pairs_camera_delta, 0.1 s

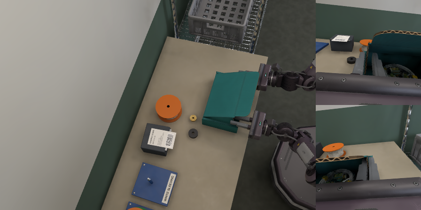R 372 -139 1455, -91 -19 36, 32 -88 34, 3. L 322 63 1377, -94 -23 26, 31 -89 33, 16. Base. Camera 1441, -14 -40 -91

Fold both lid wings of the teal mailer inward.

R: position x=-1 y=+0 z=+1 rotation rx=-0.1 ry=+0.4 rz=+0.0 grip=+2 | L: position x=+21 y=+9 z=-7 rotation rx=+0.4 ry=+1.5 rz=-0.2 grip=+40 | base forward=+0 left=+0 turn_left=+0.0
